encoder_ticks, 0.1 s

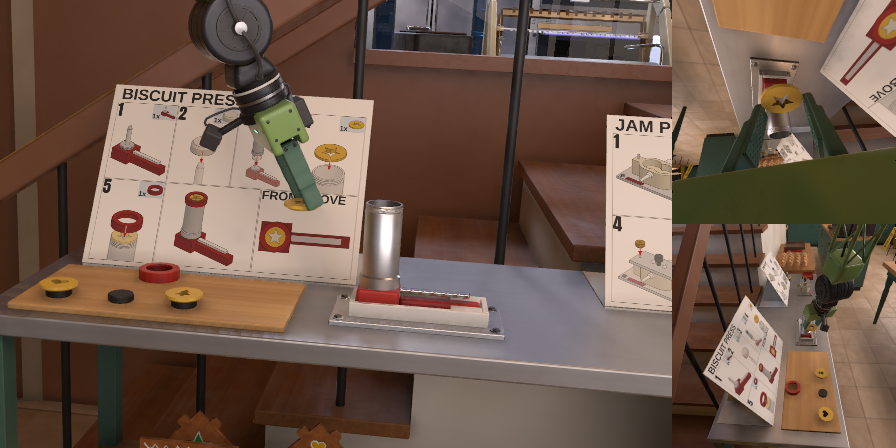R joints 1 47 114 2 -8 2, 901 -12 153, 46 -1 -89, 8 100 3, 47. Torso joints 812. Base. Camera 501 -1031 373, 39 90 -22, 92 -38 5
2056,2583,3346,2066,1951,2075,47,812,0,0,2048

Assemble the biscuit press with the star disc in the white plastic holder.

2070,2586,3274,2043,2013,2077,36,812,0,0,2048
